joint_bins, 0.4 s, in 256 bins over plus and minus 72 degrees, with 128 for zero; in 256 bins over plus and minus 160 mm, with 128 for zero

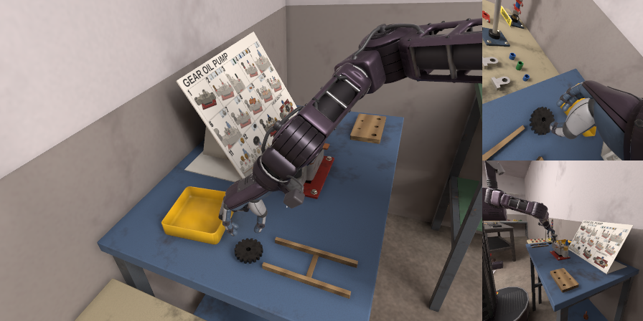R joints 75 40 -99 112 38 -60 68, 496 -60 76, -1 -1 -100, 94 33 -1, 29, tips 13 19 104, 20 60 106, 5 60 106, -8 34 55, -18 33 50. Torso joints 738. Base. Camera 281 299 518, 41 -71 -57, -89 -44 -10

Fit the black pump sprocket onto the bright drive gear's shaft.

124 126 128 125 124 130 128 92 128 128 128 128 128 128 128 128 128 128 128 128 128 128 128 128 128 128 128
